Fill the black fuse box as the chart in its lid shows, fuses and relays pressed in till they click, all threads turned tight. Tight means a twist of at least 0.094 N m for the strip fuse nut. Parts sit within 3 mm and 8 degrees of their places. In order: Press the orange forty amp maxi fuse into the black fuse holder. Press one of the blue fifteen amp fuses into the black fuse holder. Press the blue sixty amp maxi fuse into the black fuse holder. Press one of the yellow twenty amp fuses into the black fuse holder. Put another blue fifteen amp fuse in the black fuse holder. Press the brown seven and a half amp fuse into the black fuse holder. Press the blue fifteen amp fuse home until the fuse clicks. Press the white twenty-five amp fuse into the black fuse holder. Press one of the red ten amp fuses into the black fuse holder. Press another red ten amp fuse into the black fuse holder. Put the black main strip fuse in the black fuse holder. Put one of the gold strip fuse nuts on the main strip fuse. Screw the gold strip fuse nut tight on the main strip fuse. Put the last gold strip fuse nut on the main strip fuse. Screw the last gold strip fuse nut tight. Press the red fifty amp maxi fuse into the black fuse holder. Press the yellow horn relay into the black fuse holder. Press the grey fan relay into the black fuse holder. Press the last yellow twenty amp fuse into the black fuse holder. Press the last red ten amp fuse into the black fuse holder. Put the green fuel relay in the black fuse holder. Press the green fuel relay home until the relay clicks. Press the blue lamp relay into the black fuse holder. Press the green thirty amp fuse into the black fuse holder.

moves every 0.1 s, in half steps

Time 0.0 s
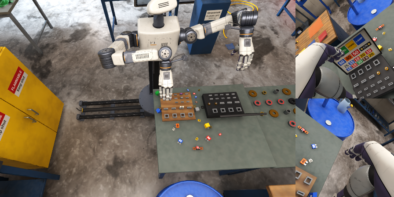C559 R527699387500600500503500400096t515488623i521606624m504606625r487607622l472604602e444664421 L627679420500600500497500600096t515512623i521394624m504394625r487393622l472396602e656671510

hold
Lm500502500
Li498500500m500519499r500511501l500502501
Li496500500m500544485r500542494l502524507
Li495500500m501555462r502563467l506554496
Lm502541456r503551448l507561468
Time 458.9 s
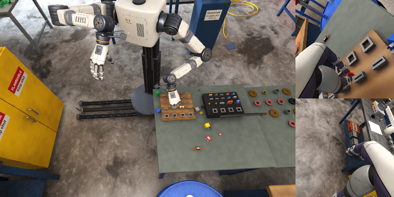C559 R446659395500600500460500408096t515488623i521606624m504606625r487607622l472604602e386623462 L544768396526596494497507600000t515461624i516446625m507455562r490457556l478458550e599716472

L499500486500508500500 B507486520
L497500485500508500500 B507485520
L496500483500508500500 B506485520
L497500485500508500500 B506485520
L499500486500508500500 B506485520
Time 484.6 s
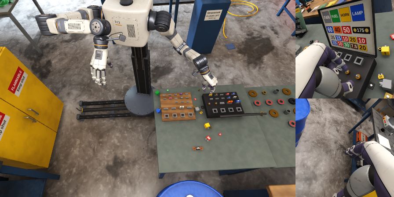C559 R448659388500600500477500403096t515488623i521606624m504606625r487607622l472604602e376623443 L600736409500598480423513562012t515472624i515434626m507457574r490460566l479461559e564727506

L499466548
L500482526e505488522
L501494508
hold
hold
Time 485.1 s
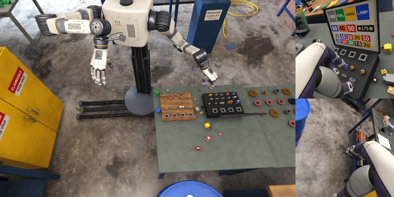C559 R448659388500600500477500403096t515488623i521606624m504606625r487607622l472604602e376623443 L599733414500598480423513563012t515472624i515434626m507457574r490460566l479461559e565725512

Le494508492
Le463530472
L500500500e434548451
Le423550436
L500500500e423544430
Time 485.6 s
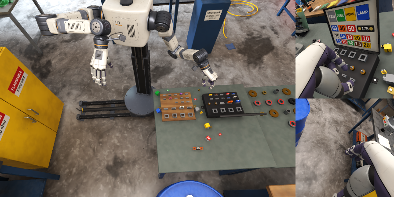C559 R448659388500600500477500403096t515488623i521606624m504606625r487607622l472604602e376623443 L599733414500598480423513563012t515472624i515434626m507457574r490460566l479461559e553734503

Le424536426
Le426526423
Le427518419
Le430510416
Le434502414
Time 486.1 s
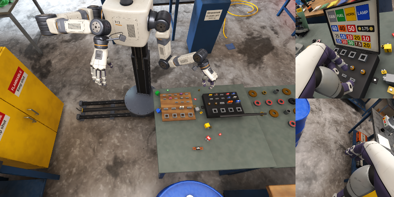C559 R448659388500600500477500403096t515488623i521606624m504606625r487607622l472604602e376623443 L600732414500598480423513563012t515472624i515434626m507457574r490460566l479461559e534740481

Le437496413
Le441488412
Le444480411
Le448472412
Le454464412
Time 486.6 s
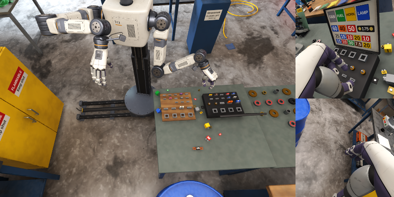C559 R448659388500600500477500403096t515488623i521606624m504606625r487607622l472604602e376623443 L600733414500598480423513563012t515472624i515434626m507457574r490460566l479461559e519736457

Le458458413
Le462452414
Le467446418
Le471440419
Le477434421
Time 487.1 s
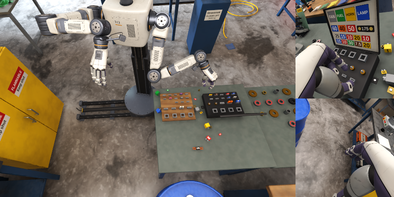C559 R448659388500600500477500403096t515488623i521606624m504606625r487607622l472604602e376623443 L600733414500598480423513563012t515472624i515434626m507457574r490460566l479461559e510722435

Le483428423
Le488424427
Le494442448
hold
hold
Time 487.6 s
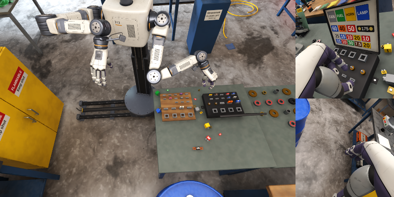C559 R448659388500600500477500403096t515488623i521606624m504606625r487607622l472604602e376623443 L599733414500598480423513563012t515472624i515434626m507457574r490460566l479461559e507707420

hold
L500500500
hold
Le498476483
Le499448463
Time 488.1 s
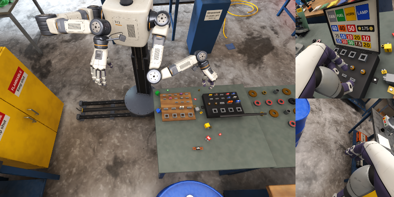C559 R448659388500600500477500403096t515488623i521606624m504606625r487607622l472604602e376623443 L600733414500598480423513563012t515472624i515434626m507457574r490460566l479461559e507706419

Le504432454
Le507430457
Le510426459
Le515426463
Le518424466
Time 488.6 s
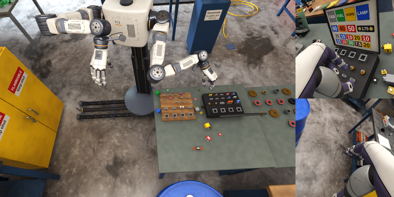C559 R448659388500600500477500403096t515488623i521606624m504606625r487607622l472604602e376623443 L600733414500598480423513563012t515472624i515434626m507457574r490460566l479461559e510687407

Le515442476
hold
hold
hold
Le506476492
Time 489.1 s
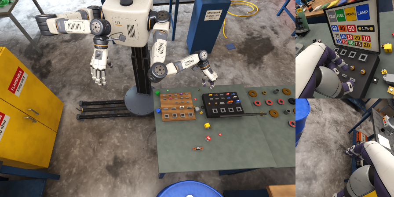C559 R448659388500600500477500403096t515488623i521606624m504606625r487607622l472604602e376623443 L600733414500598480423513563012t515472624i515434626m507457574r490460566l479461559e512679405

Le518446484
Le528428482
Le534422484
Le534418487
Le540420492
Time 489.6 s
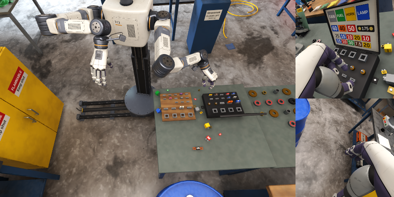C559 R448659388500600500477500403096t515488623i521606624m504606625r487607622l472604602e376623443 L600732414500598480423513563012t515472624i515434626m507457574r490460566l479461559e519661401

Le544420497
Le536440501
hold
hold
hold
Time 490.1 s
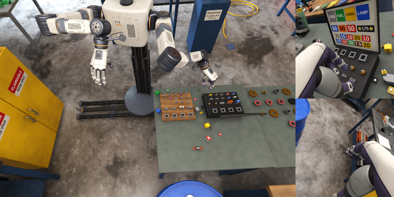C559 R448659388500600500477500403096t515488623i521606624m504606625r487607622l472604602e376623443 L600733414500598480423513563012t515472624i515434626m507457574r490460566l479461559e526650401

hold
Le512482502
Le538446508
Le555424515
Le559424520
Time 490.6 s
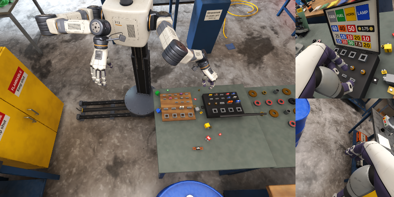C559 R448659388500600500477500403096t515488623i521606624m504606625r487607622l472604602e376623443 L599733414500598480423513563012t515472624i515434626m507457574r490460566l479461559e533640402

Le558430525
Le561432530
Le564436535
Le563442540
Le551456535
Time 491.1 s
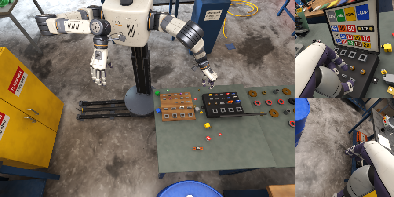C559 R448659388500600500477500403096t515488623i521606624m504606625r487607622l472604602e376623443 L599733414500598480423513563012t515472624i515434626m507457574r490460566l479461559e549623411

hold
hold
hold
hold
Le485512490
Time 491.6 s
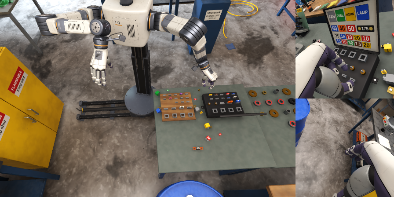C559 R447659388500600500477500403096t515488623i521606624m504606625r487607622l472604602e376623443 L599732414500598480423513563012t515472624i515434626m507457574r490460566l479461559e552620413

L502500501e455536470
Le434558458
Le428568458
Le427576463
Le429582470
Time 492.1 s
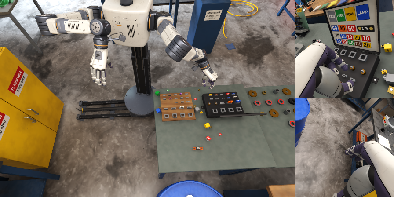C559 R447659388500600500477500403096t515488623i521606624m504606625r487607622l472604602e376623443 L599732414500598480423513563012t515472624i515434626m507457574r490460566l479461559e536635404

Le433590478
Le435592485
Le441592493
Le446598502
Le448602509
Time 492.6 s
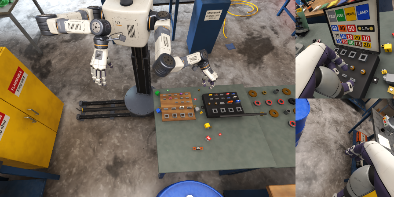C559 R448659388500600500477500403096t515488623i521606624m504606625r487607622l472604602e376623443 L600732414500598480423512563012t515472624i515434626m507457574r490460566l479461559e520660401

Le455600517
Le460602524
Le466600532
Le471600538
Le479596545
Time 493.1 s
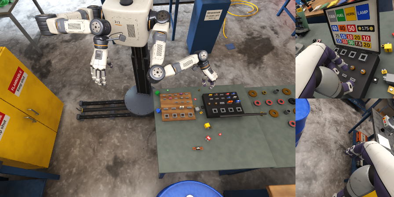C559 R448659388500600500477500403096t515488623i521606624m504606625r487607622l472604602e376623443 L600732414500598480423513563012t515472624i515434626m507457574r490460566l479461559e510687407

Le483596551
Le490594556
Le496590561
Le503584565
Le506580570
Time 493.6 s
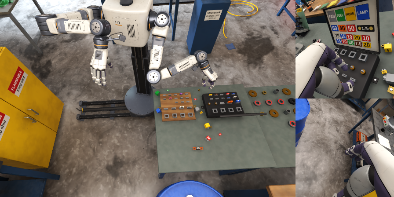C559 R448659388500600500477500403096t515488623i521606624m504606625r487607622l472604602e376623443 L600732414500598481423512563012t515472624i515434626m507457574r490460566l479461559e507711423

Le512568567
L500500500
hold
hold
hold
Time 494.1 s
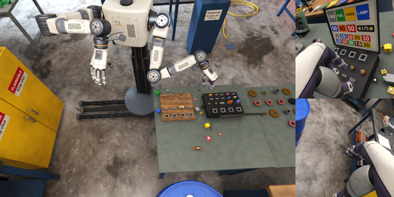C559 R448659388500600500477500403096t515488623i521606624m504606625r487607622l472604602e376623443 L599733414500598480423513563012t515472624i515434626m507457574r490460566l479461559e509720432

Le501506506
L503500503
L507500504500496497500e504510511
L513498506498494496500e505516519
L518496507498490496500e510524529
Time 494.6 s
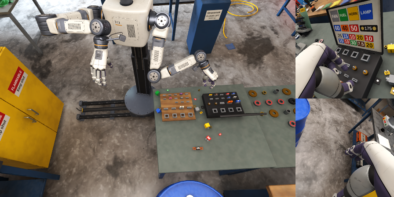C559 R448659388500600500477500403096t515488623i521606624m504606625r487607622l472604602e376623443 L601732415502598479421515560012t515472624i515434626m507457574r490460566l479461559e509722434

L521494509497488495500e515530538
L525494510495488493500e516536547
L528492510494486492500e521538556
L526492509491486492500e522540568
L525492508489486491500e524540577
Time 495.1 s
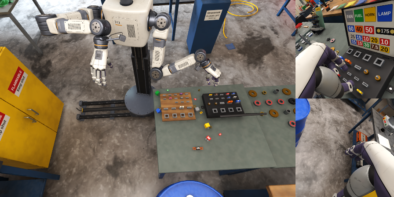C559 R448659388500600500477500403096t515488623i521606624m504606625r487607622l472604602e376623443 L609730417512596475416523549012t515472624i515434626m507457574r490460566l479461559e514731448

L522492505486488491500e526538584
L517492504485488493500e530534592
L512494502484490494500e533530601
L507498498481494497500e535522608
L500502497480496502500e537514612
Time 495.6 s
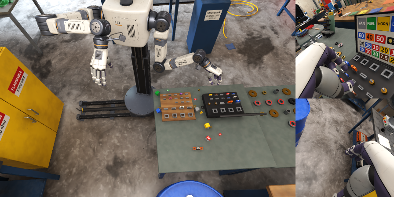C559 R448659388500600500477500403096t515488623i521606624m504606625r487607622l472604602e376623443 L612729417519591463413533537012t515472624i515434626m507457574r490460566l479461559e522740473

L491508498481498505500e536506613
L484514500481500507500e536498616
L479520501481500513500e537490614
L475524505482500516500e537480609
L472528508485502518500e535472605
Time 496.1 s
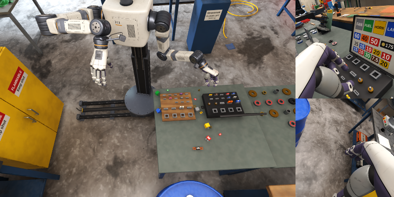C559 R448659388500600500477500403096t515488623i521606624m504606625r487607622l472604602e376623443 L607733417510585449410530532012t515472624i515434626m507457574r490460566l479461559e531739503

L469530513486502520500e532466597
L467532517488500524500e530462592
L469534521490500525500e527460583
L471532523492498525500e527458574
L472530524494498523500e524458565
